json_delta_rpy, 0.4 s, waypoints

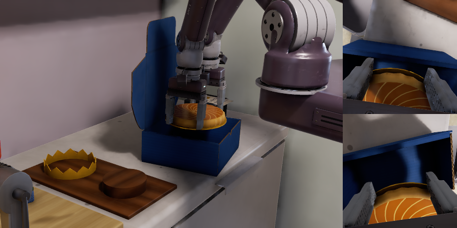R 521 -121 143, 0 -5 -100, -94 -35 1, 80. L 461 41 140, -1 6 -100, 93 36 1, 80. Base. Camera -370 951 555, 66 -68 -30, -71 -70 4

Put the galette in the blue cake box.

{"right": {"position": {"x": 9.2, "y": -17.3, "z": 0.3}, "rotation": {"roll": 0.6, "pitch": 0.0, "yaw": 2.1}, "grip": 0.84}, "left": {"position": {"x": 4.8, "y": -27.8, "z": 2.0}, "rotation": {"roll": -1.3, "pitch": -0.5, "yaw": 1.9}, "grip": 0.84}, "base": {"forward": -0.2, "left": -0.3, "turn_left": 0.0}}
